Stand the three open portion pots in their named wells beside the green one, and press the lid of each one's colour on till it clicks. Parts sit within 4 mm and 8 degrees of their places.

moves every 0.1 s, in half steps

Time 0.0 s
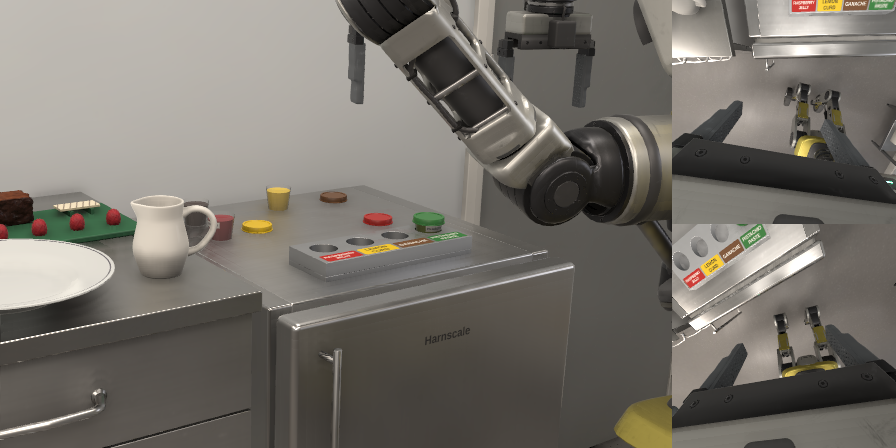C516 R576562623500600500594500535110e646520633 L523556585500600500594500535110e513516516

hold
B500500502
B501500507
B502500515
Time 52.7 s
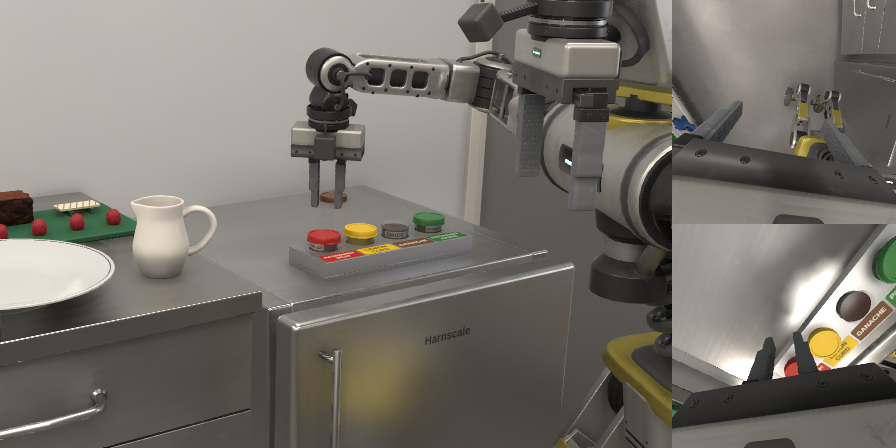C516 R502611663500600507599500486026e570563684 L548556471500600500482500598110e615517449

R506508606512496498500e527496503
R504510606511496500500e519496501
R506510606511494500500
R506508606512494498500
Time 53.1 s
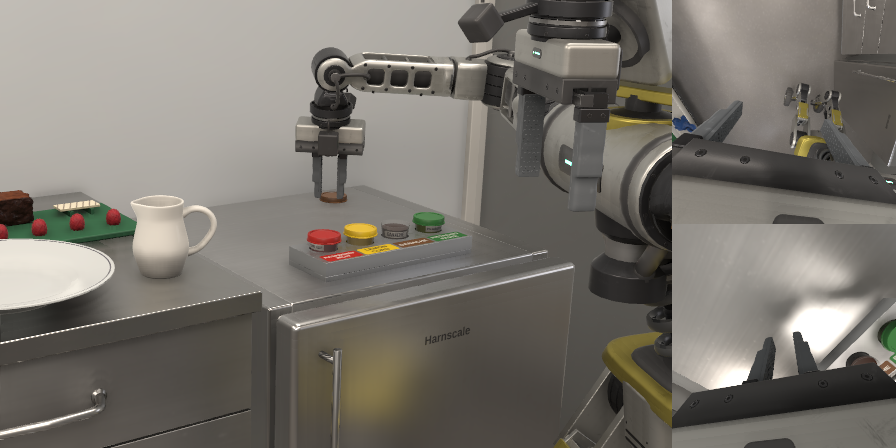C516 R503613690501599515600501490026e575562684 L548556471500600500482500598110e615517449

R506508606512496498500
R505508604511496500500
R504508606511494500500
R504508606511494500500
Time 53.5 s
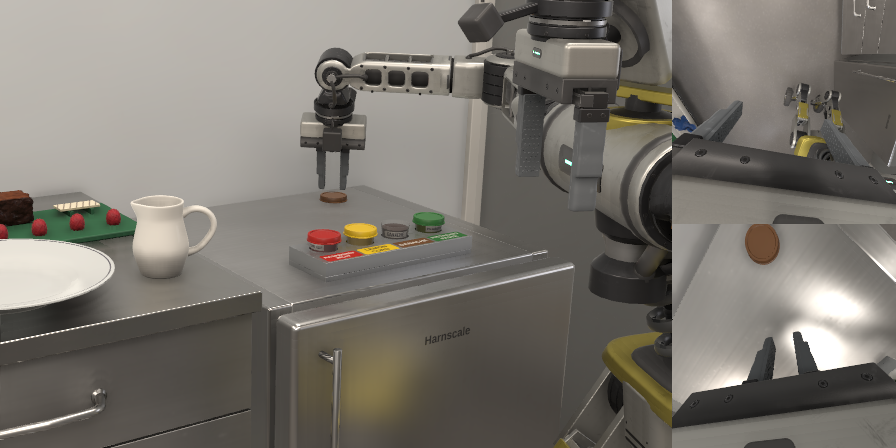C516 R504615711501598522600500493026e574562684 L548556471500600500482500598110e615517449

R504510606511494500500
R502508605511494500500
R503508603511494500500
R501508591511496500500
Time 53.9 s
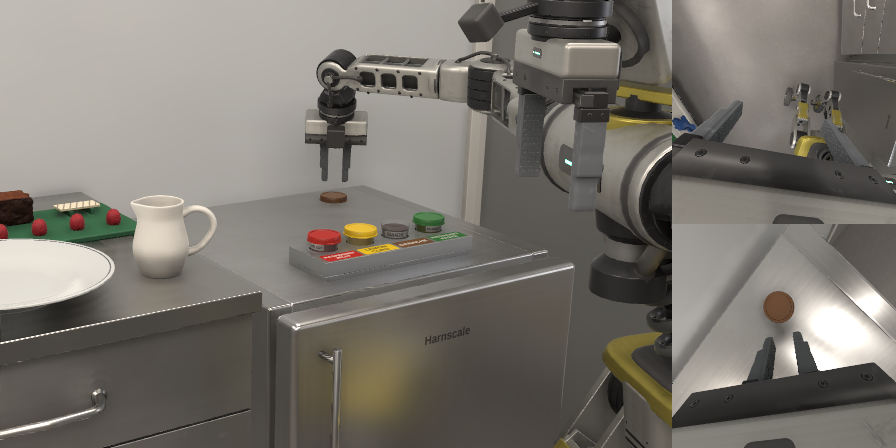C516 R506617737500595530600500498026e567564683 L548556471500600500482500598110e615517449

R501506576509496499500
R499504543
hold
R496498498502500501500
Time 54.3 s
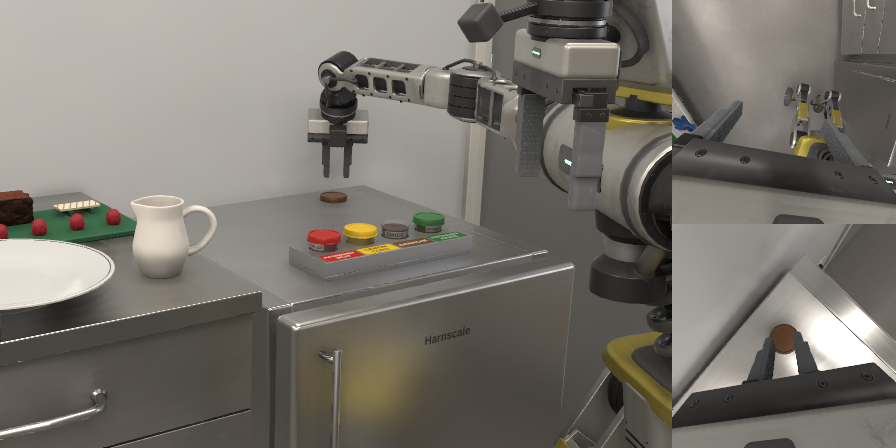C516 R506618748500594534600500500026e561567682 L548556471500600500482500598110e615517449

hold
hold
R496528498500500500535
R494554498
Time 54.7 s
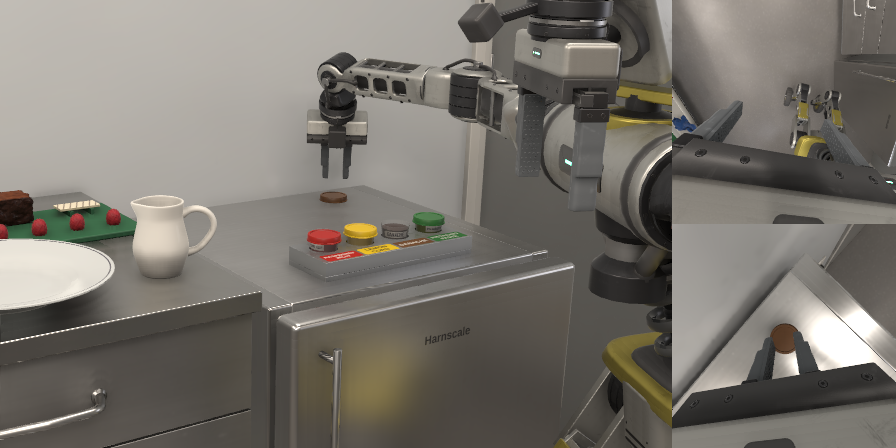C516 R506620747500594534600500500040e561568682 L548556471500600500482500598110e615517449

R496552500
R498534499
R500516500
R500506500
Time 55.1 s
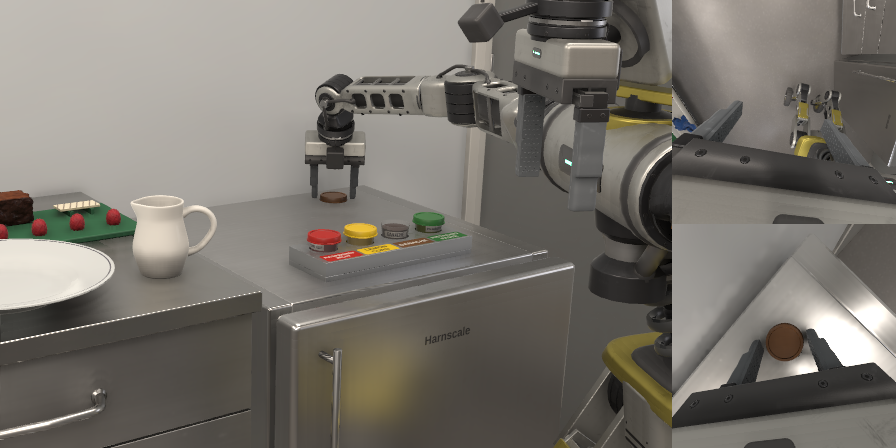C516 R505628747500594534600500500061e560569682 L548556471500600500482500598110e615517449

hold
hold
R500498500502500501497
hold
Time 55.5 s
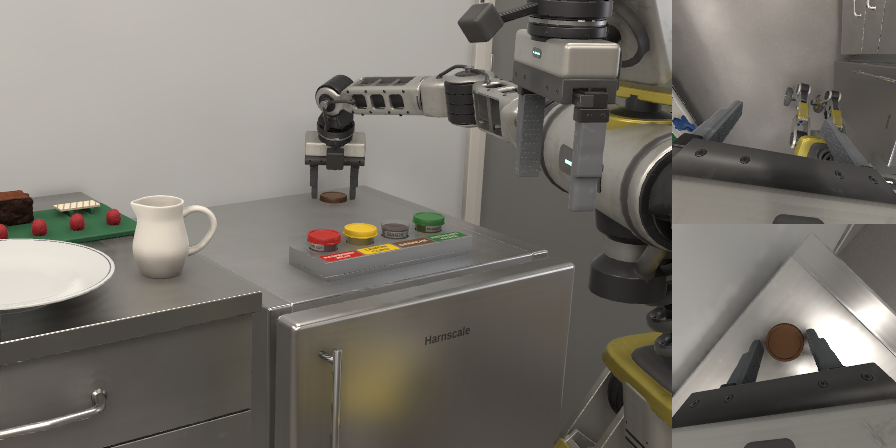C516 R505629747500594534600500500061e560569682 L548556471500600500482500598110e615517449

R500500500500500500497
hold
R498500499500500500497
hold
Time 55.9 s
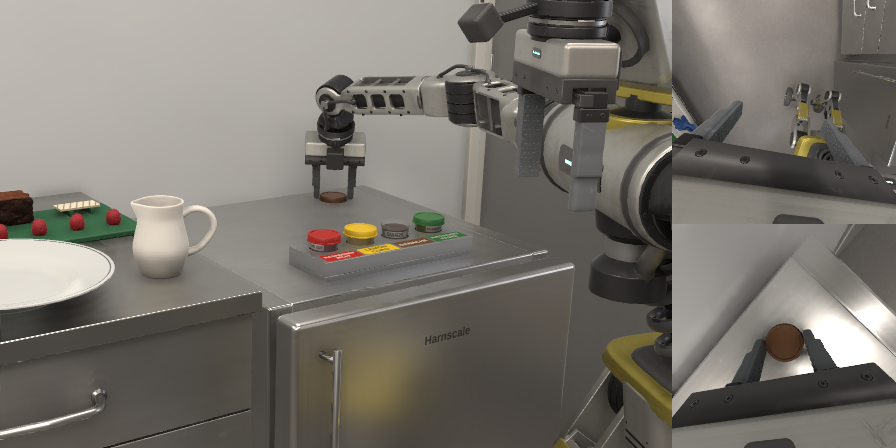C516 R505628747500594535600500500052e560569682 L548556471500600500482500598110e615517449

R500500500500500500497
hold
R502496496
R506478481498502499500
R513462462497502501500
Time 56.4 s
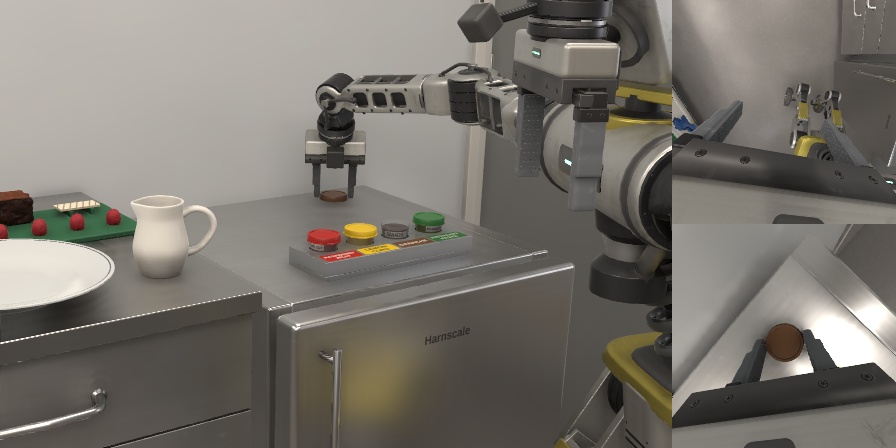C516 R506627746501594534600500499052e562568683 L548556471500600500482500598110e615517449

R522462438495504502500e567466511
R529472415494506500500e573470506
R532480403494508500500e570476503
R534484402494508500500e564474498
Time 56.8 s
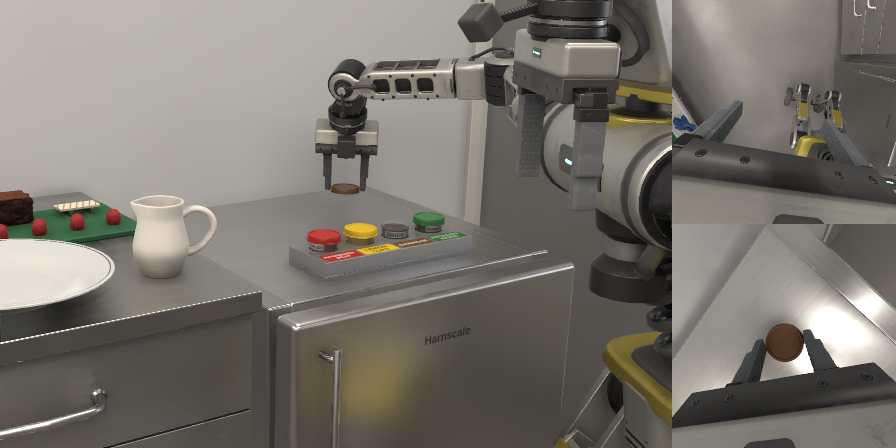C516 R511620728501595531600501496052e577561684 L548556471500600500482500598110e615516449

R534486402491506501500e554476496
R532486401491506501500e548478494
R532484403491506501500e542484493
R532484403492506499500e540488493
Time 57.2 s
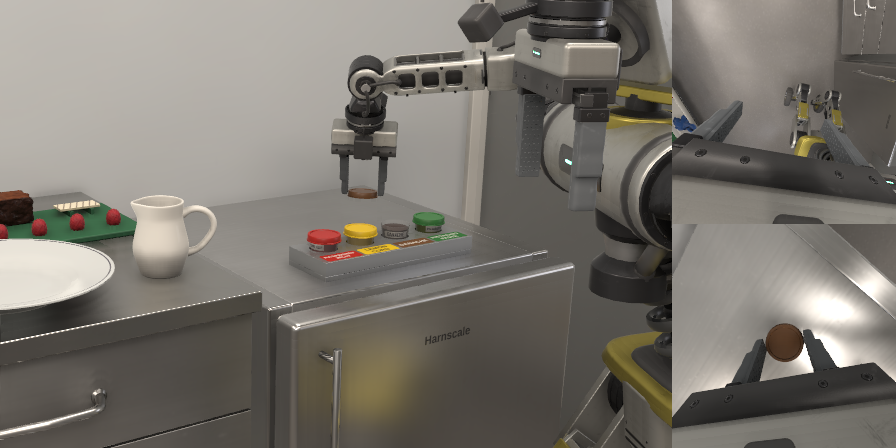C516 R519616707502596526600501491052e589556683 L548556471500600500482500598110e615516449

R532484403491508501500e534490492
R532486401491508501500e529494493
R532486401492506499500
R529486404492506499500
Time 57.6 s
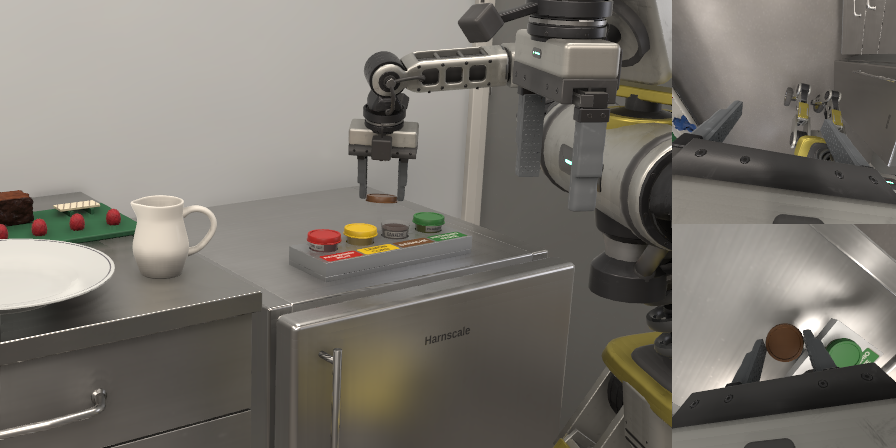C516 R525613688503598522599500486052e596554681 L548556471500600500482500598110e615517449

R526494416493506501500
R522504431494506500500
R512504460
R504502486
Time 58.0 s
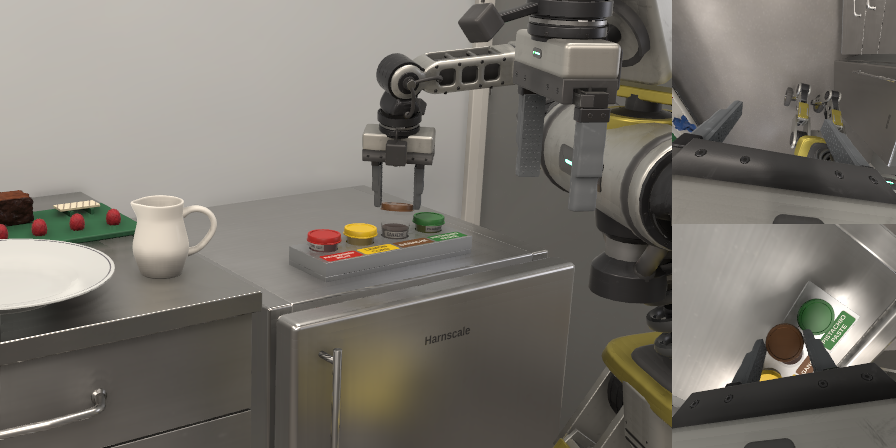C516 R531612671504598518598500482052e598553680 L548556471500600500482500598110e615517449

hold
hold
R497508486499500502500
R494516472
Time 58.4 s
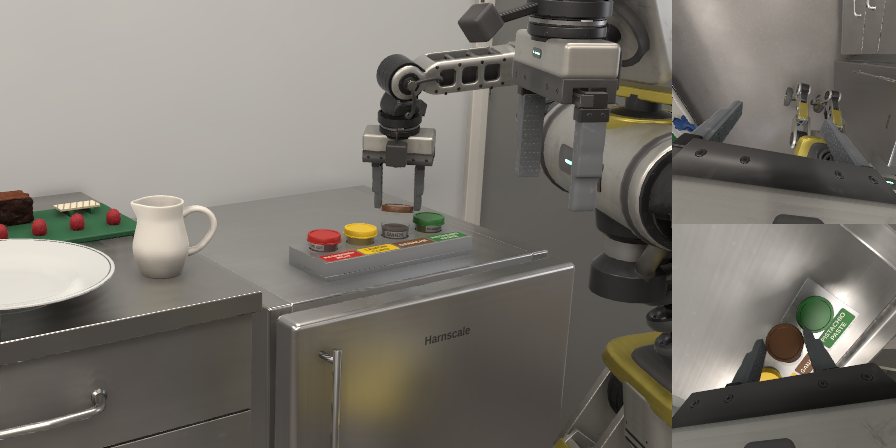C516 R530613669503598517598500482052e598553680 L548556471500600500482500598110e615517449

R494516472e484510506
R495512481
R496506488
R499504491
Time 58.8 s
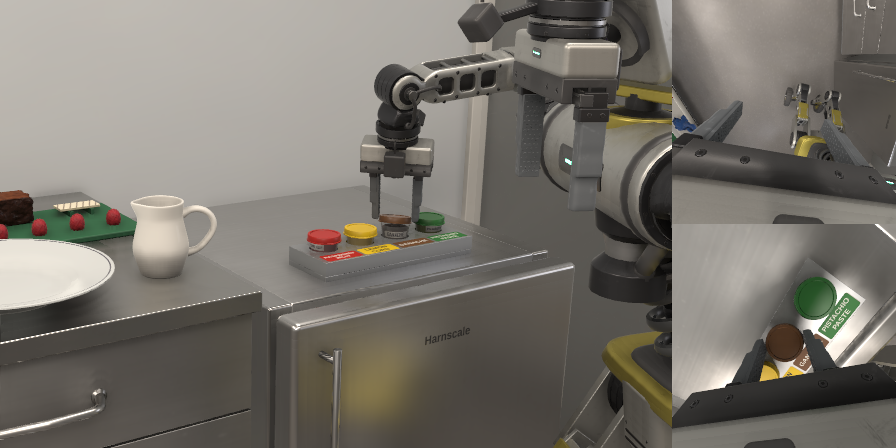C516 R529616665503598517598500482052e595554681 L548556471500600500482500598110e615517449

R500504496512500498500
R499506497521500496500
R498506499523500497500
R500506500519500497500
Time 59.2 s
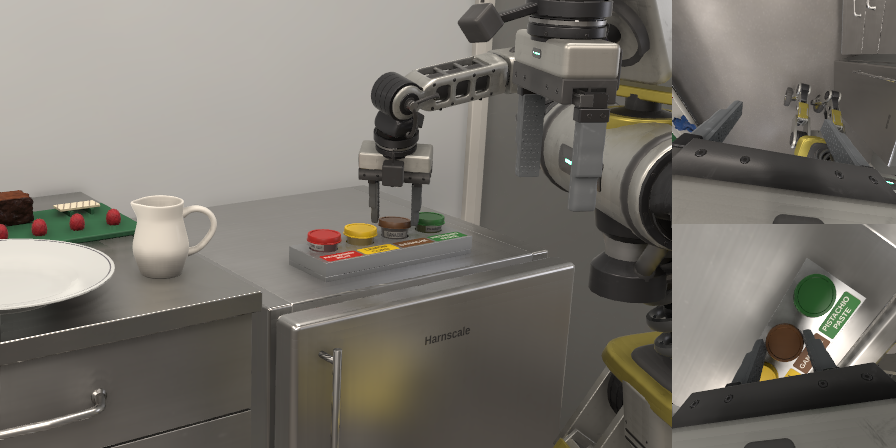C516 R529617664505596529598500482052e589555682 L548556471500600500482500598110e615517449

R502504501
R500502500503500499500
hold
hold
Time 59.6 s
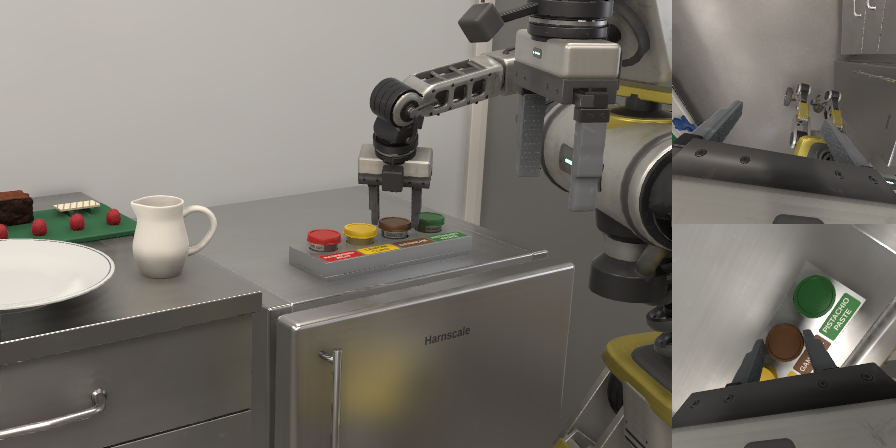C516 R529617664506594533598500482052e587555683 L548556471500600500482500598110e615517449

R500502500500500500508
hold
R499498502
R500486504
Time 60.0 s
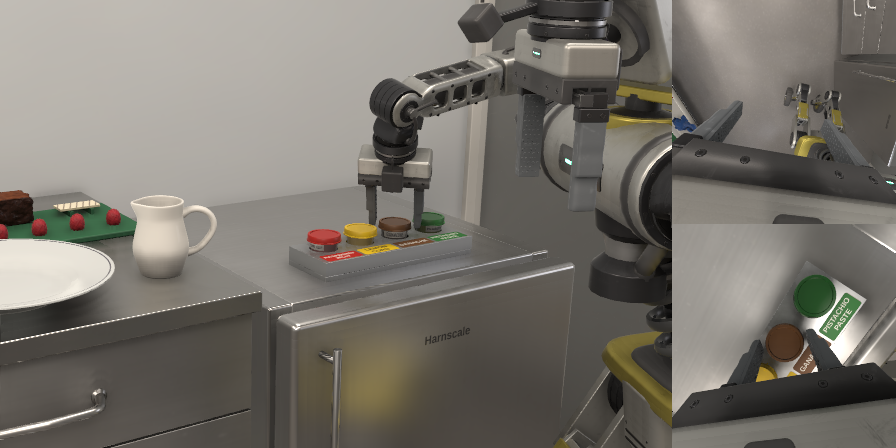C516 R529618664506594534598500482060e587555683 L548556471500600500482500598110e615517449

R501476509
R500482506
hold
hold
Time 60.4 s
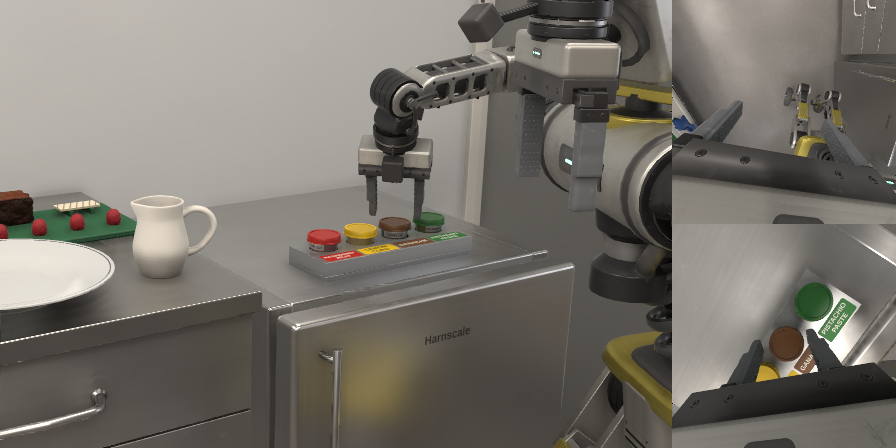C516 R529614665506594533598500482060e588555683 L548556471500600500482500598110e615517449

hold
R500500500500500500465
hold
hold
hold
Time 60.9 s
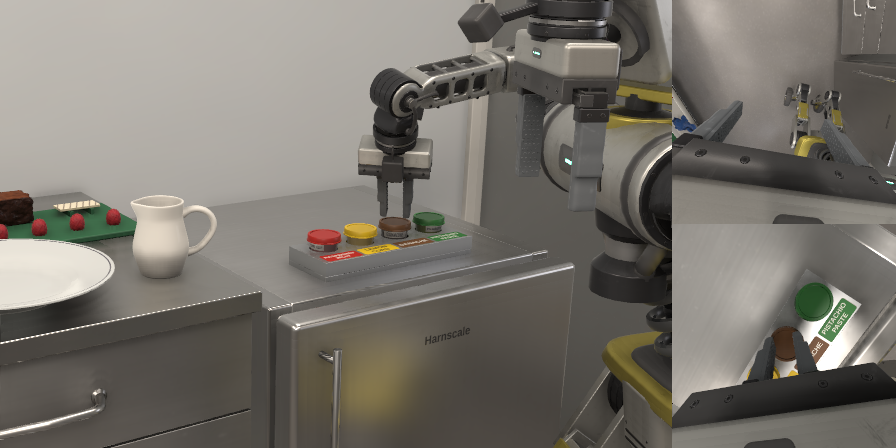C516 R529614665506594533598500482025e588555683 L548556471500600500482500598110e615517449

R500504500
R500512500
R500518500
R501520503
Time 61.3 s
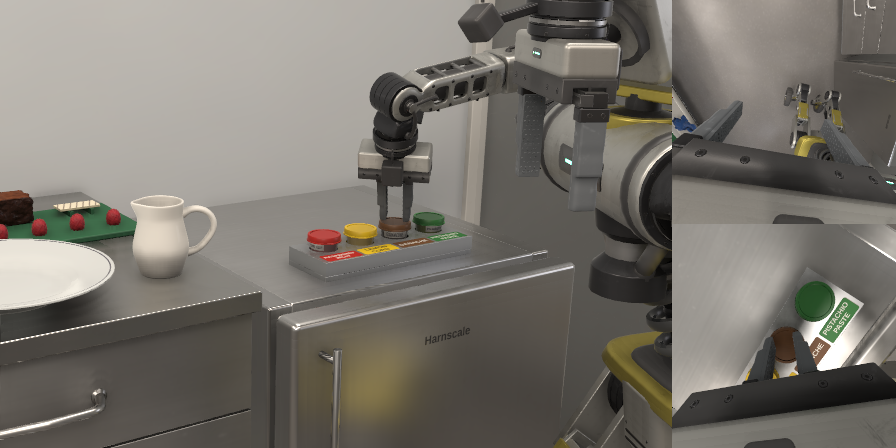C516 R529616665506594534598500482025e588554683 L548556471500600500482500598110e615516449

R501522503
R501522503
hold
hold
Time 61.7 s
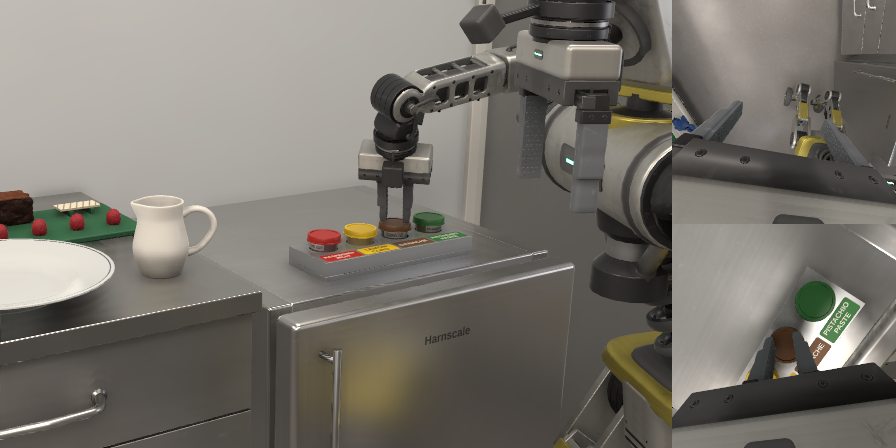C516 R529616665505594534598501482025e588554683 L549556471500600500482500598110e615516449

R500486500
R500458500e506506500
R500460500e506504500
Re502502501
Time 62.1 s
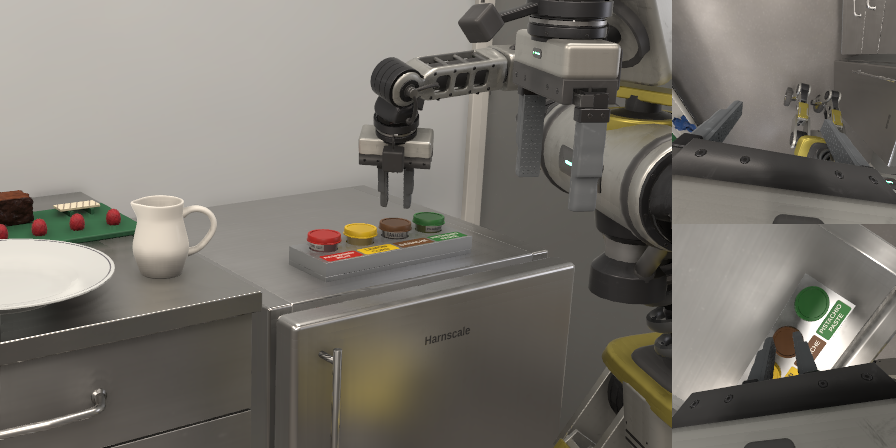C516 R529610665506594533598500482025e589555683 L548556471500600500482500598110e615517449

R500498500
hold
R501494503500500500540
R506462516500500500540e521486496
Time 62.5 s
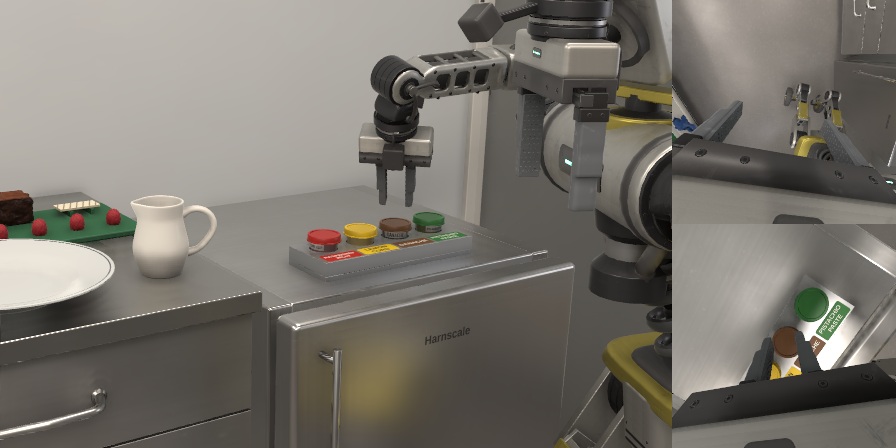C516 R530608666506594533598500482046e589555683 L548556471500600500482500598110e615517449

R514430530500500500540e540460486
R518418536500500500540e546442478
R517422533500498500539e542440472
R509454519e524460479
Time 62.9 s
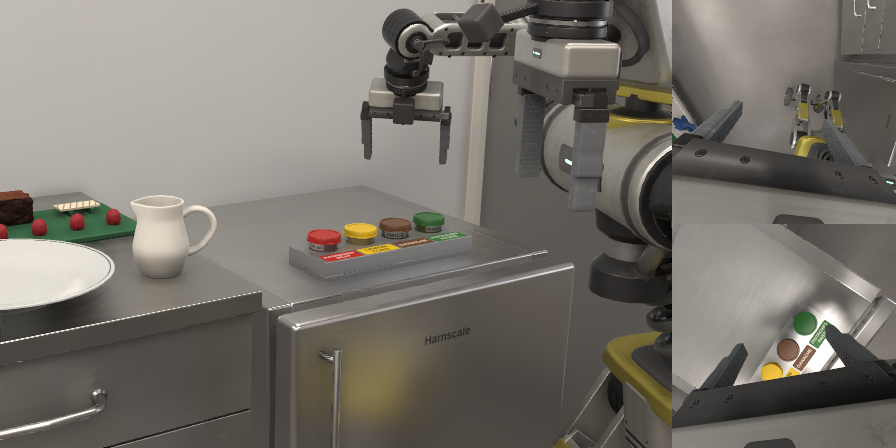C516 R533591673505594533599500483109e598544678 L548556471500600500482500598110e615517449

R502486505
hold
hold
hold
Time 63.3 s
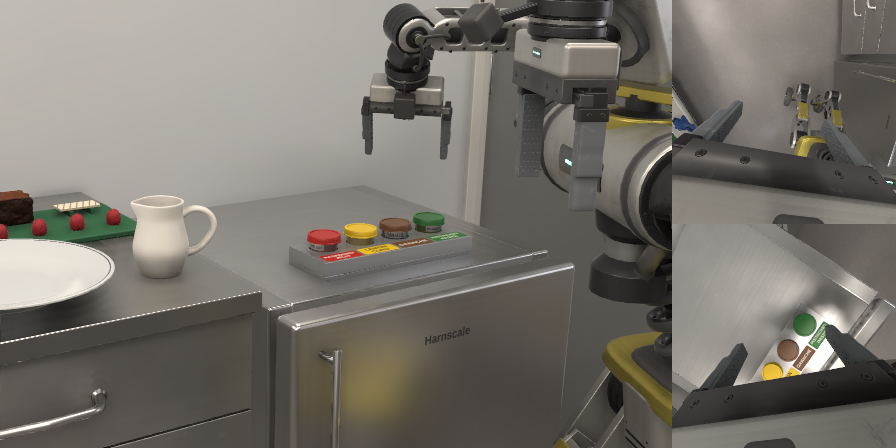C516 R533591673506594533599500483109e599543677 L548556471500600500482500598110e615517449

hold
hold
hold
hold
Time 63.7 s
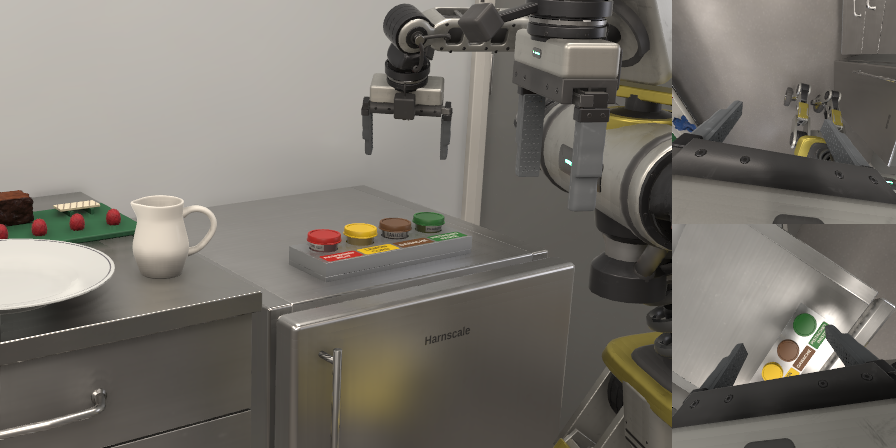C516 R533591673506594533599500483109e599543677 L548556471500600500482500598110e615517449

hold
hold
hold
hold
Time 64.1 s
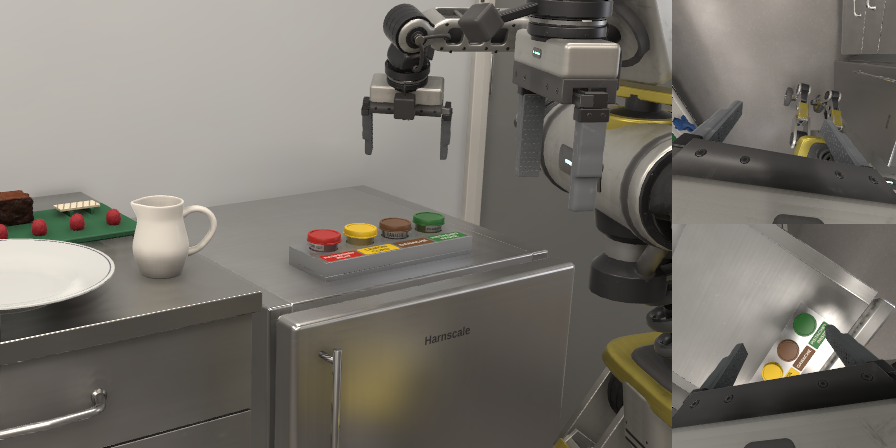C516 R533591673506594533599500483109e599543677 L548556471500600500482500598110e615517449

done
